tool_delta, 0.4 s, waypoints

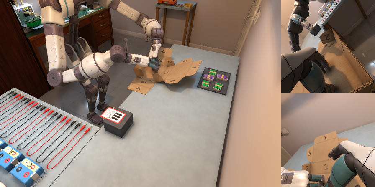R 53 610 1023, 44 58 69, 83 5 -56, 118, tips 21 -11 153, 30 127 154, 6 128 155. L 114 717 1135, 27 95 -14, 38 3 92, 44, tips 22 -26 153, 30 -90 154, 6 -90 155. Base. Camera 1582, -1 66 75, 100 1 0

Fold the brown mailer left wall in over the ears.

R498539507495535506501t500500500i500500500m500500500 L505501510498501501503t500500500i503495502m500500500 B500500500
